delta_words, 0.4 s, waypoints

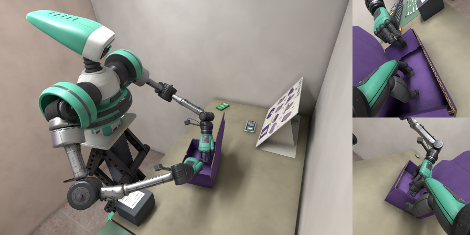R -3 730 632, 9 97 20, 36 -22 91, 21, tips 15 32 123, 24 68 125, 6 68 124, -10 41 63, -22 40 57. L 67 775 769, 2 100 0, 19 0 98, 41, tips 15 -19 124, 24 -75 125, 6 -74 125, -10 -40 66, -21 -39 60. Base. Camera 792, -6 55 83, 99 10 0

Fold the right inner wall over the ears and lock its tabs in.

R right 3 down 9 away 4 tipnear 12 ccw 1 tipleft 5 close 16t500506498i500497499m500498500r500500499l500500500 L left 2 down 10 away 2 tipaway 0 open 2t501502501i500499501m500500500r500499499l500500500 B500500500
